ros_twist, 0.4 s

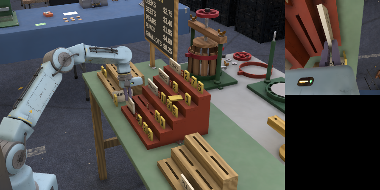R 607 -312 89, -22 -13 -97, -52 86 0, 6. Base. Camera -798 -641 893, 86 16 -48, 17 -99 -3

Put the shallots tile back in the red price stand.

twist: {linear: {x: 0.000, y: -0.001, z: -0.014}, angular: {x: 0.00, y: 0.00, z: -0.01}}
gripper: {position: 0.000}
cmd_vel: {linear: {x: 0.000, y: 0.000}, angular: {z: 0.000}}
